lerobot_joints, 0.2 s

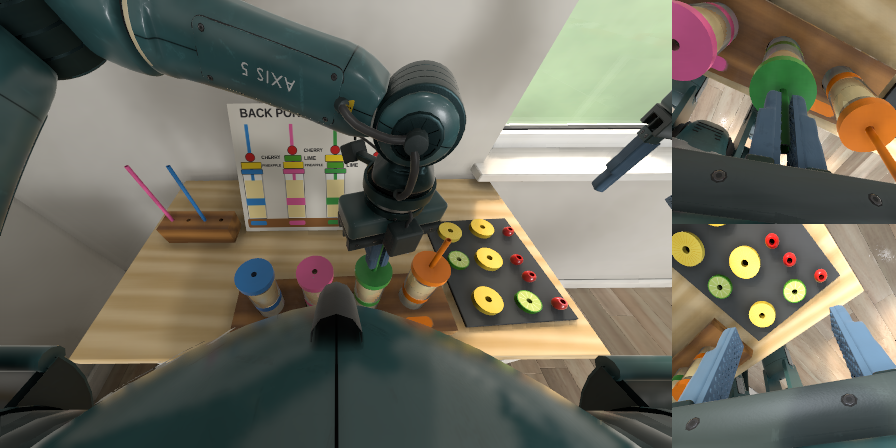R joints 108 84 -79 112 -76 116 -123, 337 -412 270, 0 0 -100, -43 -90 0, 72. L joints 116 3 -97 111 -67 76 -62, 282 -60 184, 0 1 -100, 26 -96 -1, 7. Torso joints 428. Base. Head 0 50. Camera 106 0 471, 64 0 -77, 0 -100 0
{"right_j1.pos": 107.6, "right_j2.pos": 83.8, "right_j3.pos": -78.6, "right_j4.pos": 111.7, "right_j5.pos": -76.3, "right_j6.pos": 116.1, "right_j7.pos": -123.3, "right_grip.pos": 65, "left_j1.pos": 116.0, "left_j2.pos": 3.4, "left_j3.pos": -97.4, "left_j4.pos": 111.1, "left_j5.pos": -67.2, "left_j6.pos": 76.4, "left_j7.pos": -61.5, "left_grip.pos": 6, "t1.pos": 428.0, "forward.pos": 0.0, "left.pos": 0.0, "turn_left.pos": 0.0, "pan.pos": 0.1, "tilt.pos": 49.9}

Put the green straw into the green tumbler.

{"right_j1.pos": 107.6, "right_j2.pos": 83.8, "right_j3.pos": -78.6, "right_j4.pos": 111.7, "right_j5.pos": -76.3, "right_j6.pos": 116.2, "right_j7.pos": -123.3, "right_grip.pos": 65, "left_j1.pos": 116.0, "left_j2.pos": 3.4, "left_j3.pos": -97.5, "left_j4.pos": 111.2, "left_j5.pos": -67.3, "left_j6.pos": 76.3, "left_j7.pos": -61.5, "left_grip.pos": 18, "t1.pos": 427.8, "forward.pos": -0.1, "left.pos": 0.0, "turn_left.pos": 0.0, "pan.pos": 0.1, "tilt.pos": 49.9}
